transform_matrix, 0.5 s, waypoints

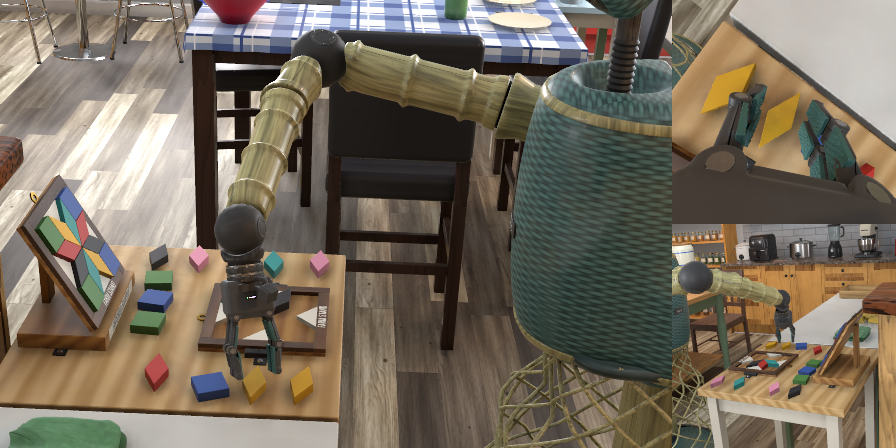R 638 241 53, -16 38 -91, 93 37 -1, 53. Camera 441 1728 1021, 4 -90 -42, -100 -6 3
matrix: -0.339 0.928 -0.158 0.638 0.847 0.373 0.379 0.241 0.410 -0.005 -0.912 0.053; gripper: 0.053

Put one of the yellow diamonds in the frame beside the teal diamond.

matrix: -0.344 0.926 -0.158 0.637 0.843 0.378 0.382 0.245 0.413 -0.002 -0.911 0.039; gripper: 0.027
